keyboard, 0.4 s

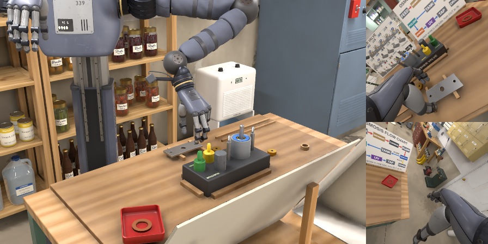R -340 221 991, 0 100 0, 4 0 -100, 96, tips 15 -12 123, 21 106 124, 4 106 125, -13 107 122, -28 104 102. L 28 537 1143, 0 100 0, -60 0 80, 58, tips 15 -10 124, 24 -83 125, 6 -83 125, -10 -41 65, -21 -39 59. Base. Camera 1445, 0 40 92, 100 0 0

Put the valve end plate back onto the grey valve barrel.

L> a2 f12 w2
